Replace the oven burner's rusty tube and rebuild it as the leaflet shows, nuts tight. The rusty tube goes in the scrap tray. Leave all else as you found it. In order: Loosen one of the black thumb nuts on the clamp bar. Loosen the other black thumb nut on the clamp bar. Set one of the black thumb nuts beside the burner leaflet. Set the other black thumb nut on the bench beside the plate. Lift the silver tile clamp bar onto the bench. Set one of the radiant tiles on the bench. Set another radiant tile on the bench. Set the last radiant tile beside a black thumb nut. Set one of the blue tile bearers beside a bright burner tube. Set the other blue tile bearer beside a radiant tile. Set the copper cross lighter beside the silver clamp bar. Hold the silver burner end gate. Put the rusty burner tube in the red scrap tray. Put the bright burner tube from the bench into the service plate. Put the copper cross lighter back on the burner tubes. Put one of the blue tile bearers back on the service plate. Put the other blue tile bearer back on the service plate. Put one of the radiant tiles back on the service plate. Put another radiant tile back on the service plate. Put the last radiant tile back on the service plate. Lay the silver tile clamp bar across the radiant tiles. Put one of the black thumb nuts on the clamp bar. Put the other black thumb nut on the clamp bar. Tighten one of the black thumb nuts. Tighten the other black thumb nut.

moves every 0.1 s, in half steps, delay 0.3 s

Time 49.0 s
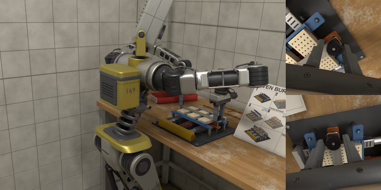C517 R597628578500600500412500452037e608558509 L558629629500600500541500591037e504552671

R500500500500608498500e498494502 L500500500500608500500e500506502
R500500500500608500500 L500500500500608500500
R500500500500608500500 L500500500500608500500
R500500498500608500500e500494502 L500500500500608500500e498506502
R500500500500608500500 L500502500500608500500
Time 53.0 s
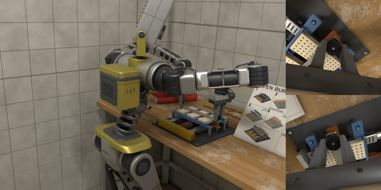C517 R597628578500600500428500430026e608557509 L558628629500600500516500599027e504551671

R500498500500392500500 L498498500500390500500
R500498500500390500500 L498498500500390500500
R500498500500390500500 L498498500500392500500
R500498500500392500500e500498500 L498498500500392500500e501478492
R500498500500392500500 L498496500500392500500
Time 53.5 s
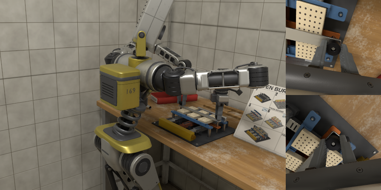C517 R597628578500600500524500403026e608558508 L558628629500600500422500563027e504548670

R500498500500392500500 L498496498500392500500
R500498500500392500500 L500496498500392500500
R500496500500400500500e500498502 L500498500500400500500
R500496500500438500500 L500496500500438500500
R498494500500478500500 L500494500500478500500
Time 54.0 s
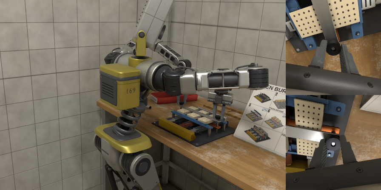C517 R597628578500600500596500472026e608559508 L558628629500600500406500465027e505543667

hold
L500498500
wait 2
R500482498 L500480500
R501466496500502500500 L498462502500504500500
R500470486500508500500 L495466509500512500500
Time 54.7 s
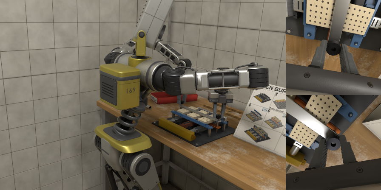C517 R597627578500600500600500499026e608559508 L558627629500600500419500441027e505541667

R503484470498516500500 L492480515500522500500
R518502452498524500500 L489494519500530500500
R533514440500530500500 L487502520500534500500
R550520437500532500500 L487506520500536502500
R560524438500534500500 L489508519500536502500
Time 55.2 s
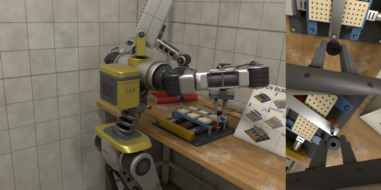C517 R598621574501600500600499490026e606558501 L557620631500600500413500451027e500539669

R555528444500536500500 L489512517500536500500
R544532450498534500500e483508465 L487514516500536500500
R537534457498534500500 L487516516500536500500
R534534461500536500500 L488518514500536500500e489508508
R535534459500536500500 L488522514500534500500
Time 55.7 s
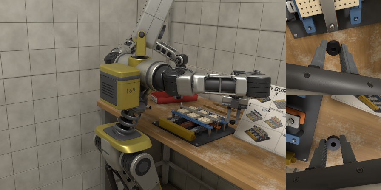C517 R611628557500600500591500459026e600563486 L553623636500600500401500484027e496543673

R537534457500534498500 L486524514500536500500
R534534461500532498500 L486524514500536500500
R530532464500530500500 L485524516500536498500
R522530473500522500500 L485524516500536500500
R513528484500514500500 L485524516500536500500
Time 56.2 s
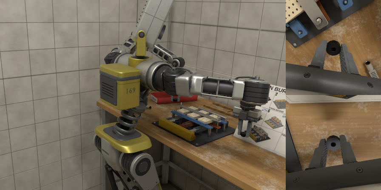C517 R621638545500600500573500431026e597566479 L550629641500600500402500519027e492547675

R507516493 L485524516500534500500
L486524514500536500500
R500498500500500498500 L486522514500536500500
L485522516500534500500
L485522516500534500500e485506506
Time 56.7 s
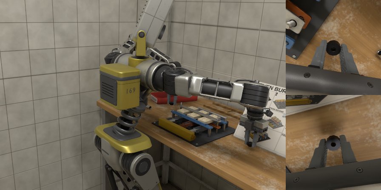C517 R626644540500600500561500421026e596568478 L546636645500600500414500551027e488552678

L488524514500532500500e489506504
R500500500 L490524511500524500500
L493522507500516500500
L497512504
L500504500
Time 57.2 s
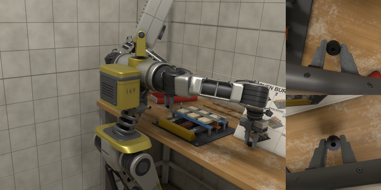C517 R626644540500600500561500421026e596568478 L542642649500600500435500576027e485555680

hold
hold
R500510502 L500508500
R500520502 L500518502
R500522500 L500520502
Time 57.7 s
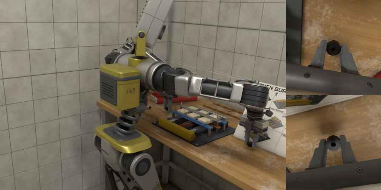C517 R626644540500600500561500421026e596568478 L541645649500600500439500579027e485556680

R498518500 L500518500500502500500
R500514500 L500514498
R500510500500500500514 L500510500500500498513
Le498510502
L500502500
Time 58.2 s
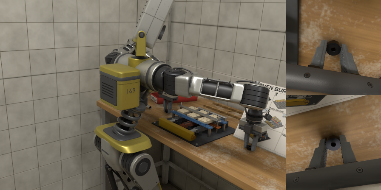C517 R626649540500600500561500421026e597569479 L541649650500600500439500579027e487558680

hold
R500498500 L500496500
R500482500 L500480498
R500464500 L501460496500502500500
R500448500 L503448478500512502500
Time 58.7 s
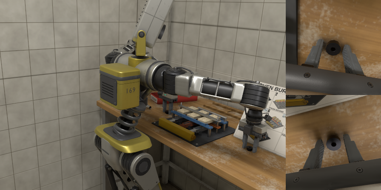C517 R626650540500600500561500421040e597569480 L541650650500600500439500579040e486559680

R500438500500500502525 L506444458500524502500
R500450500 L512446447500532500500
R500472500 L515450444500534500500
R500498500 L520456446500536502500
R500518500 L527460454500536502500
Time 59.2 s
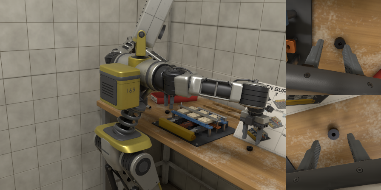C517 R626637540500600500561500421065e595567477 L543636642500600500453500588040e488553679

R500518500 L534464463500536500500
L539468472500538500500
R500500500 L541476482500538500500
L542486490500536500500
L541494494500536500500e529498482
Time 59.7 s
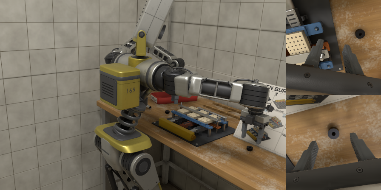C517 R626638540500600500561500421065e595567477 L551625630499600500486500599040e498548673

L541500496498536500500
L537504494498536500500
L534508489500536500500
L532504479500536498500
L529500468500536498500
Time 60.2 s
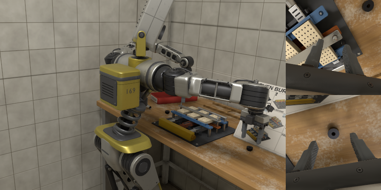C517 R626638540500600500561500421065e595567477 L562624628499600500521501598040e507549669

L525496455500536500500
L525492445500536500500
L525488443500536498500
L527488445500536498500
L526492449500536500500
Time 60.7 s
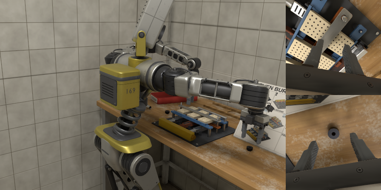C517 R626638540500600500561500421065e595567477 L570623618499600500554500584040e516551662

L525496455498532500500
L519502469498524500500
L511508479500516500500
L505508491500508498500
hold
